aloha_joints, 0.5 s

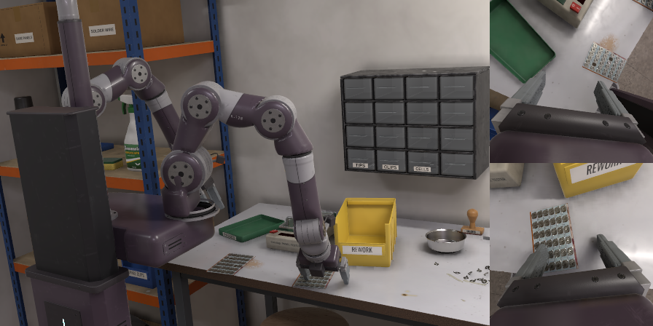R joints 65 21 71 82 94 37 11, 307 -404 20, 60 15 -79, 22 -98 -3, 94. L joints -15 15 43 97 59 25 72, 404 17 124, 8 -39 -92, -93 -35 7, 94. Torso joints 682. Camera -977 -1079 668, 80 56 -22, 56 -83 -9
[-0.255, 0.267, 0.755, 1.699, 1.023, 0.434, 1.255, 1.00, 1.142, 0.372, 1.239, 1.439, 1.633, 0.653, 0.189, 1.00, 0.682]

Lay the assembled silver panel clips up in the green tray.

[-0.254, 0.266, 0.752, 1.701, 1.020, 0.435, 1.258, 1.00, 1.064, 0.227, 1.291, 1.528, 1.724, 0.628, 0.156, 1.00, 0.682]
